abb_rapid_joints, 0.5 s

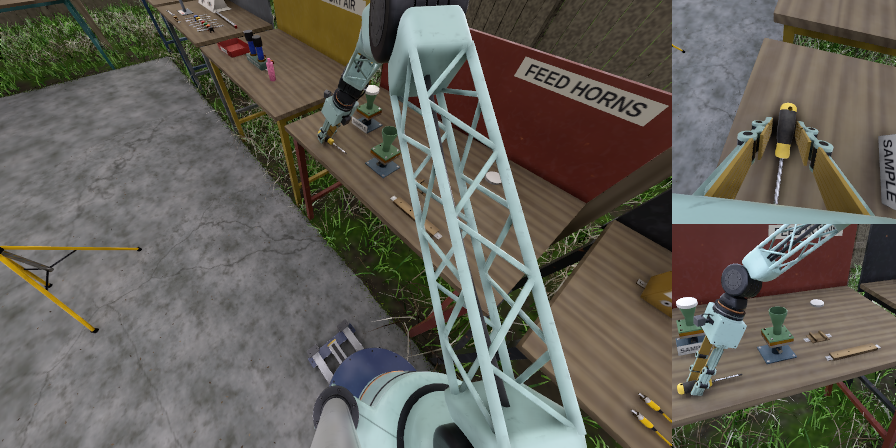R joints -36 61 69 32 30 -59, 880 717 29, 16 44 -88, 94 -35 0, 46. Torso joints 143. Camera 43 242 710, 49 25 -84, 45 -89 0
MoveAbsJ [-35.6,60.9,69.3,31.7,29.9,-59.0], vmax, fine, tool0;
g_MoveTo 46.3;
Set_torso [143.4];

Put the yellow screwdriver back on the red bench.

MoveAbsJ [-35.4,58.3,71.7,32.1,29.4,-59.5], vmax, fine, tool0;
